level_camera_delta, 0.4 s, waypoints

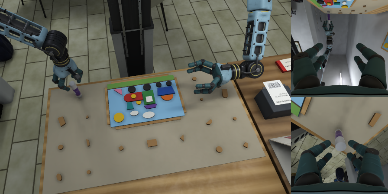R -334 706 491, -11 99 0, -65 -7 -76, 41, tips 19 -28 131, 19 29 131, -19 28 131, -19 -28 131. L 171 629 448, -99 2 -16, 16 0 -99, 79, tips 19 48 131, 19 -48 131, -19 -48 131, -19 48 131. Base. Camera 805, -2 86 50, 100 2 0

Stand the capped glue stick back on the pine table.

R500465494500500500537t500480500i500520500m500521500r500480500 L500500500500500500501t500500500i500500500m500500500r500500500 B500500500
